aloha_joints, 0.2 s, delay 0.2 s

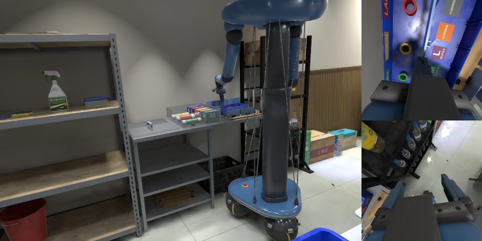R joints 30 1 128 0 -103 0, 433 -419 1056, 37 -21 -91, -50 -87 0, 94. L joints -1 31 62 9 -89 -70, 630 172 918, 6 -16 -99, -94 -33 0, 3. Torso joints 788. Base. Camera -1512 728 1234, 97 -5 -22, -7 -99 -7
[-0.015, 0.537, 1.084, 0.161, -1.558, -1.215, 0.03, 0.524, 0.013, 2.229, 0.001, -1.805, -0.002, 1.00, 0.788, 0.000, 0.000, 0.000]

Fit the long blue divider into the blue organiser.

[-0.017, 0.541, 1.054, 0.170, -1.530, -1.219, 0.00, 0.525, 0.015, 2.224, 0.002, -1.803, -0.004, 1.00, 0.788, 0.000, 0.000, 0.001]
